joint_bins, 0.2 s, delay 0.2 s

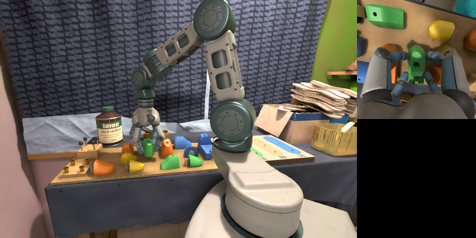R joints 53 -57 8 120 0 52 -4, 477 -109 53, 0 1 -100, 99 14 0, 61, tips 0 -40 156, 38 0 157, 0 41 157, -41 0 157. Torso joints 446. Base. Camera 55 339 324, 51 -82 -25, -85 -53 1

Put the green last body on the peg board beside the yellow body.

134 125 115 126 130 145 125 71 128 128 128 128 128 128 128 128 128 128 128 128 128 128 128 128
